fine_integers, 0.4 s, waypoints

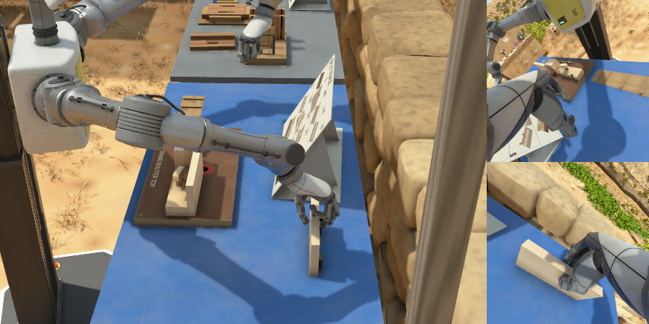R 665 -508 876, 0 0 -100, 96 -28 0, 26, tips 15 28 134, 26 69 135, 7 71 135, -11 43 71. L 663 240 973, 0 0 -100, 70 71 0, 19, tips 16 -25 122, 17 -76 124, 7 -47 80, -11 -44 71. Camera 227 -1806 1923, 16 82 -54, 98 -20 -1
66483,-50820,87596,25157,18816,-5,2553,1494,2839,13381,2606,6903,13507,671,7122,13529,-1062,4342,7136,66269,23964,97319,-11966,-29016,31,1949,1556,-2549,12223,1740,-7555,12356,692,-4681,7990,-1085,-4381,7085

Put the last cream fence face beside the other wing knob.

66495,-50829,87584,25158,18815,-6,1588,1619,3523,13441,2517,6929,13522,671,6291,13534,-1059,4316,7101,66269,23979,97319,-11965,-29019,30,1953,1581,-2561,12201,1733,-7594,12353,694,-4715,7946,-1083,-4380,7094
